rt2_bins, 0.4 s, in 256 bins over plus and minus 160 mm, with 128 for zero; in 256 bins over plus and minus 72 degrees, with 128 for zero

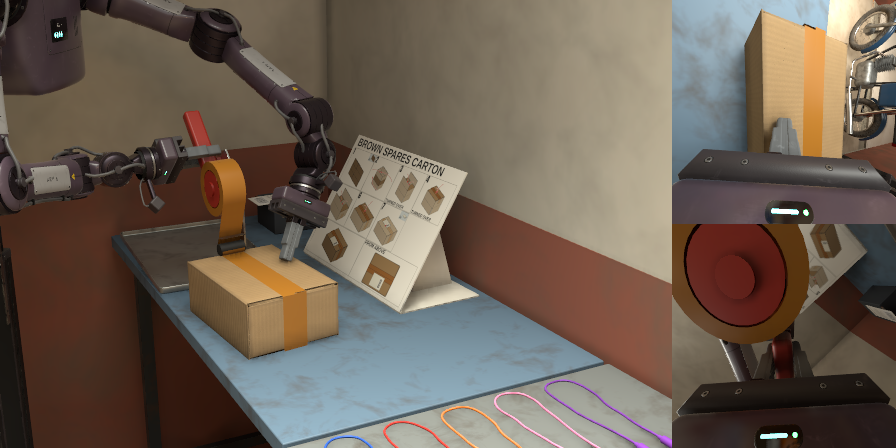R 356 151 1104, 80 60 1, -45 61 -65, 22. L 522 25 939, -22 -52 -82, -75 -45 49, 0. Base. Camera 777 -1607 1511, -9 95 -30, 100 9 -1

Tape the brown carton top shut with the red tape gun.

0 108 156 112 117 120 129 255 128 128 128 128 128 128 255 128 128 128
